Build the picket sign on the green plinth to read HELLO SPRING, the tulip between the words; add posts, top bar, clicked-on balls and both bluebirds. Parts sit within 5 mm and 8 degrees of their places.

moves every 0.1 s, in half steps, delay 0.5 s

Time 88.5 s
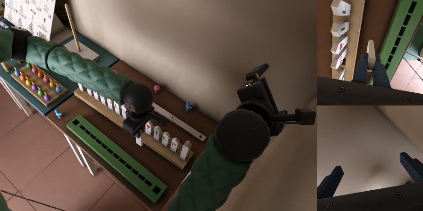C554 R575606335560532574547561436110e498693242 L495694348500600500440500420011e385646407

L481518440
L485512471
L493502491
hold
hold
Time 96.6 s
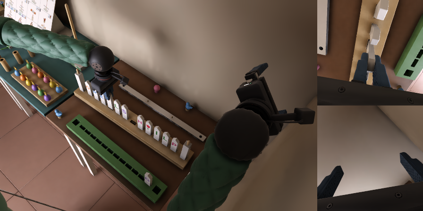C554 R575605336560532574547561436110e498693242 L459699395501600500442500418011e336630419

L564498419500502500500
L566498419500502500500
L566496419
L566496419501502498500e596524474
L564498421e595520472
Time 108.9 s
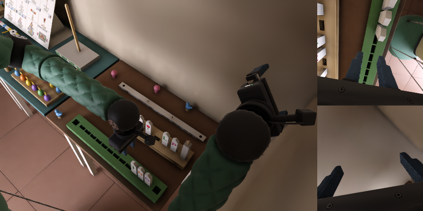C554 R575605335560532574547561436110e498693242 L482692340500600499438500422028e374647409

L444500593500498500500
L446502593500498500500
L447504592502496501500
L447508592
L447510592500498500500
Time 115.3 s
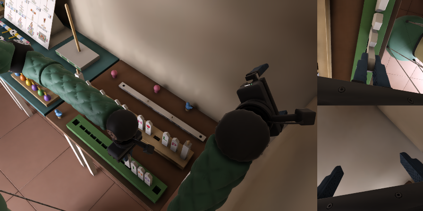C554 R575605335560532574547561436110e498693242 L484699330500600499438500421011e382654402

L496496501
hold
hold
L498518499502502501500
L497538501
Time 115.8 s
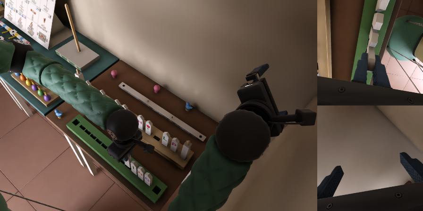C554 R575605335560532574547561436110e498693242 L484699330500600499438500421011e382654402

L497542501
L497536501501500498517
L496520499
L496504499
hold
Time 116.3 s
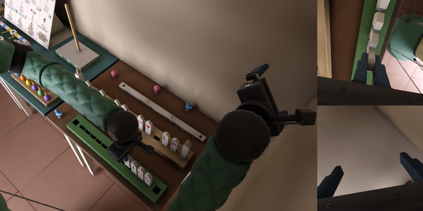C554 R575606335560532574547561436110e498693242 L484703330500600500438500422011e381655401

hold
hold
hold
hold
hold
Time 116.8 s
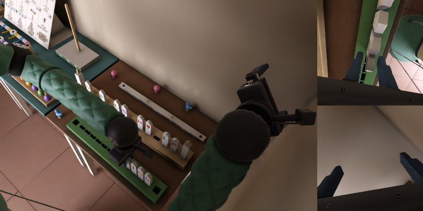C554 R575605335560532574547561436110e498693242 L484708330500600500438500422028e380656400

hold
hold
L498462499e511484512
L502428501498500499500e519474519
L530422512498498499500
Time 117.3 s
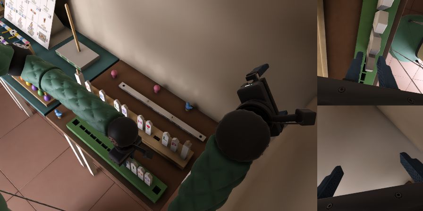C554 R575606335560532574547561436110e498693242 L484708330500600500438501422028e380656400

L559436525
L579456534500498500500
L587478537500496500500
L594492539500496500500
L590502540502496501500
L588510539
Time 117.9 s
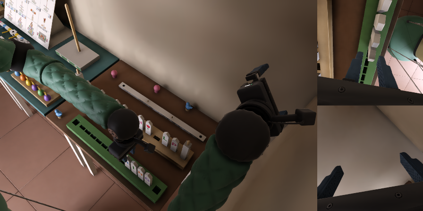C554 R575605335560532574547561436110e498693242 L489695332501600500438500421028e387650403

L585512536501498498500
L570514531501496498500
L549512523
L526506511
hold
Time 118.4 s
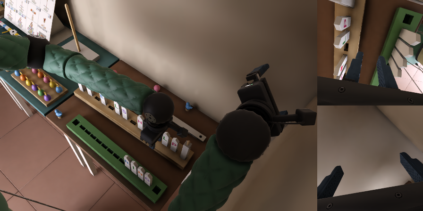C554 R575606335560532574547561436110e498693242 L511692341499600500440499420028e401647401

L498498499
hold
L498502499
L497524501498500499500
L497550501
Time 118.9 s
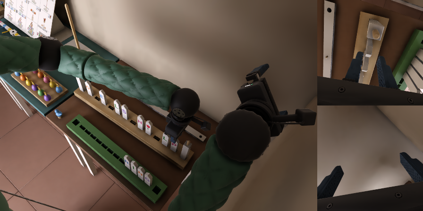C554 R575606335560532574547561436110e498693242 L528696349500600500442500418028e412645397

L497554501
L497546501501500498500
L497524501
hold
hold
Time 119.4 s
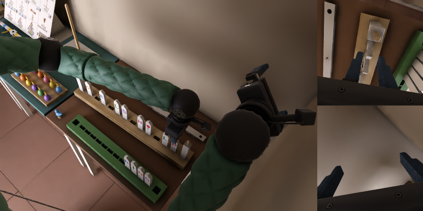C554 R575605335560532574547561436110e498693242 L528698349500600500442500418028e411645397

L496498499500500500472
hold
hold
hold
hold
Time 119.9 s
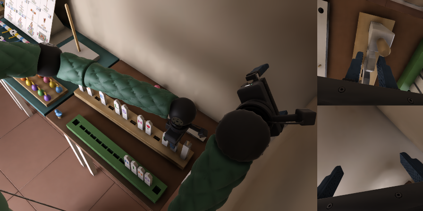C554 R575605335560532574547561436110e498693242 L528708349501600500442500418028e410649395

hold
L498468499e510484508
L493438495
L474428478
L448442461
L423460467500502500500
L404482483
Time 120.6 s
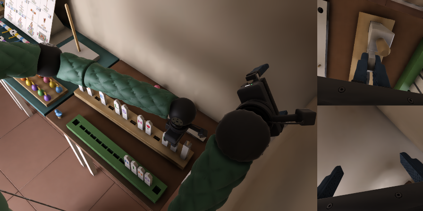C554 R575606335560532574547561436110e498693242 L528708349500600500442500418011e410649395

L397494502499504502500
L397498517
L396502519499504502500
L400506507
L407510482500502500500
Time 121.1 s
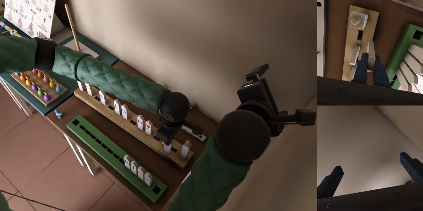C554 R575605335560532574547561436110e498693242 L516693343501600500441501419011e401647401

L417514458502502501500e448510503
L439518449
L463520455499502502500
L482514473
hold
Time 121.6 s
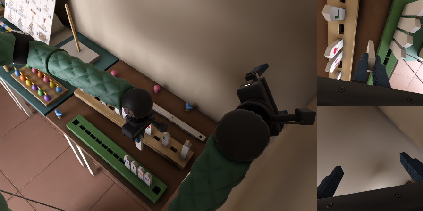C554 R575606335560532574547561436110e498693242 L489694345500600500439500421011e378648407

hold
hold
L498516499501500498500
L498536499
L498542499
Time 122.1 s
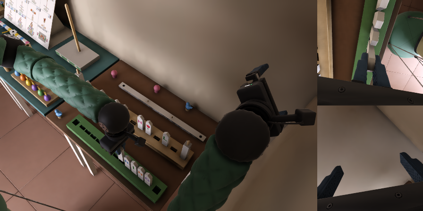C554 R575605335560532574547561436110e498693242 L477699335500600500438500422011e374651405

L500536500501500498517
L498520499
hold
L498498499
hold
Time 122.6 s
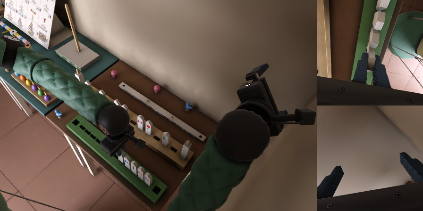C554 R575606335560532574547561436110e498693242 L477703335500600500438500422011e373653404

hold
hold
hold
hold
hold
hold
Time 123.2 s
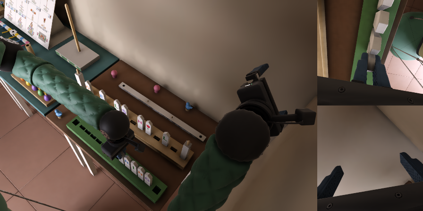C554 R575605335560532574547561436110e498693242 L478708335501600500438501422015e372654403

hold
hold
L498462499
L496428505
L496422535499500502500
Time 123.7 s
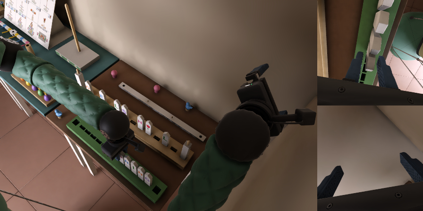C554 R575605335560532574547561436110e498693242 L478708335501600500438501422028e372654403

L495438568499498502500
L496460592
L494482602500496500500
L495496604500496500500
L497504607500496500500
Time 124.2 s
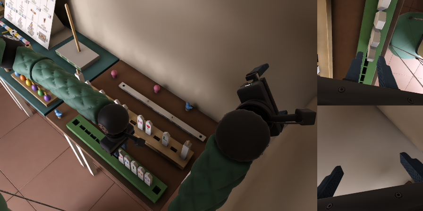C554 R575606335560532574547561436110e498693242 L477697338500600500438500422028e372650407

L495510604
L495512598501496498500e470472519
L497510582
L497508563502498501500
L500502532
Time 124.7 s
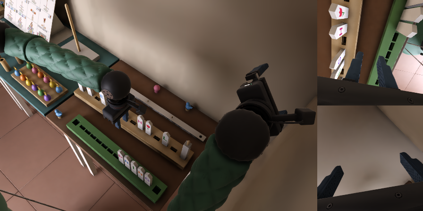C554 R575605335560532574547561436110e498693242 L477692363500600499440500420028e363642414

L499498508
hold
hold
L499498497
hold
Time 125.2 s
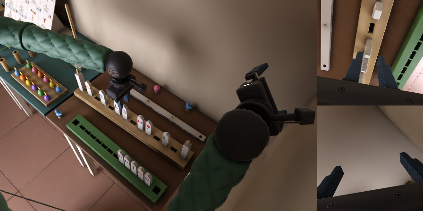C554 R575605335560532574547561436110e498693242 L476695385500600500442500418028e355635418

hold
L501500496
hold
L499498497
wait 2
L499524497
L498552499
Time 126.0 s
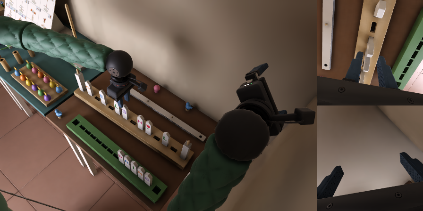C554 R575605335560532574547561436110e498693242 L477696385500600500442500418028e355635418

L498556499
L498546499
L501524498
hold
hold
L499496497498500499472
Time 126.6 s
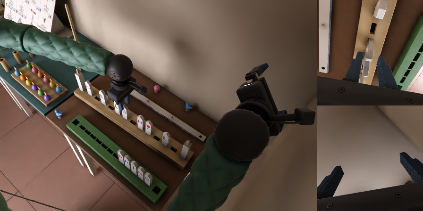C554 R575605335560532574547561436110e498693242 L476701385500600500442500418028e355637417

hold
L498498499
hold
hold
hold
